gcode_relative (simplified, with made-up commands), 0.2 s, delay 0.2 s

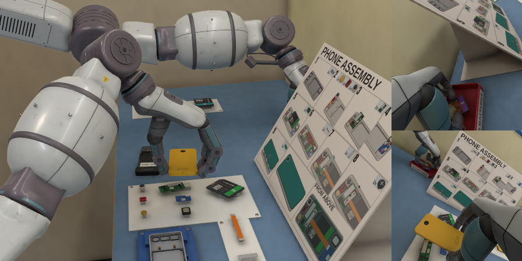R 679 -37 88, -1 0 -100, 100 -8 -1, 52, tips 21 20 153, 30 93 155, 6 94 154. L 1019 221 29, 11 5 -99, -57 82 -3, 21, tips 25 -30 134, 25 -86 135, 9 -56 79. Base. Camera 634 -887 527, 8 91 -40, 99 -10 -4

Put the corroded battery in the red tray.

T1 G91 G1 X0.0 Y0.0 Z0.0 A0.0 B0.0 C0.0 S37.9
T2 G91 G1 X0.2 Y0.6 Z-6.9 A0.0 B0.0 C0.0 S5.9
